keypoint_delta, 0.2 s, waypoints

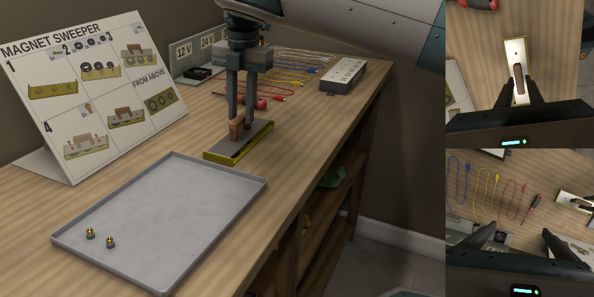R 37 219 1217, 0 100 0, -32 0 -95, 128. L 42 402 902, 0 100 0, 87 0 -49, 33. Camera 473, 0 48 88, 100 0 0

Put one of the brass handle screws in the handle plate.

R500500499499500501499500501 L480470470500500500500500500
